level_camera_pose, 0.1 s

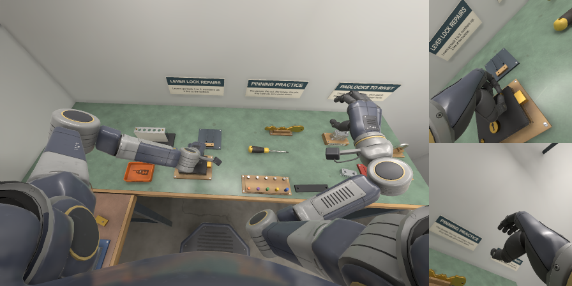R 382 385 357, 8 64 76, 7 -77 64, 50, tips 15 14 124, 21 79 126, 4 79 125, -12 80 122, -28 82 109. L -62 703 353, 0 100 0, -15 0 -99, 0, tips 18 -36 105, 19 -55 108, 7 -45 63, -10 -42 56, -22 -41 51. Base. Head 3 58. Camera 739, 0 85 53, 100 0 0
R595596339508564576507423564050t500500500i500500500m500500500r500500500l500500500 L485676338500600500485500401000t500500500i500500500m500500500r500500500l500500500 B500500500 E500500

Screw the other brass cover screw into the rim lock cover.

Rl500500499 L485676338500600500441500420000t501494496i502509495
